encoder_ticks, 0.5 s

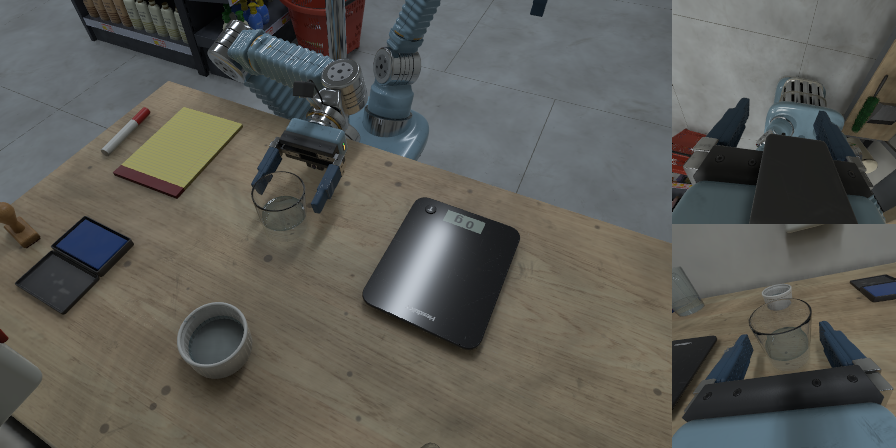R joints 3 -32 -8 115 -101 75 -96, 228 -605 963, 7 -97 -22, -100 -7 0, 94. L joints -36 13 -15 58 -17 115 14, 425 202 942, 0 0 -100, 0 -100 0, 94. Torso joints 234. Camera 546 -964 1471, -34 52 -78, 87 49 -6
2077,1679,1952,3361,904,2902,954,94,1644,2200,1878,2711,1855,3359,2212,94,234

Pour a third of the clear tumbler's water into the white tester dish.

2068,1666,2117,3346,981,3058,906,94,1644,2199,1878,2712,1855,3358,2212,94,234
